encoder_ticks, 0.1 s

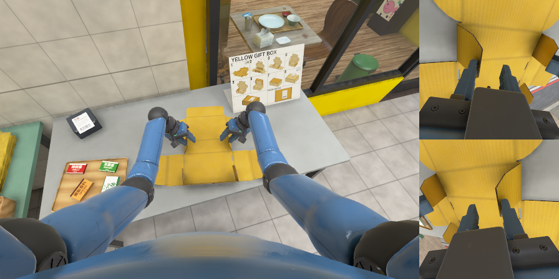R joints -4 29 54 27 -84 -3, 589 -77 870, -3 45 -89, 6 -89 -45, 40. L joints -1 23 64 27 -85 4, 575 102 869, 4 -45 -89, 6 -89 46, 40. Torso joints 773. Base. Camera 91 0 1684, 52 0 -86, 1 -100 0
2000,2384,2661,2355,1088,2018,40,2032,2307,2782,2356,1082,2092,40,773,0,0,2048

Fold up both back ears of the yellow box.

1980,2394,2588,2374,1154,2003,41,2007,2316,2718,2366,1145,2086,41,772,0,0,2048
